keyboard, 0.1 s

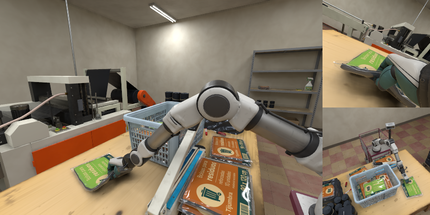R -244 494 610, -32 95 3, -72 -26 64, 0, tips 14 47 118, 16 61 125, 4 62 124, -12 71 121. Camera 514, 0 23 97, 100 1 0

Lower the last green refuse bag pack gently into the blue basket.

> r10 w1 thumb 1 2 -1
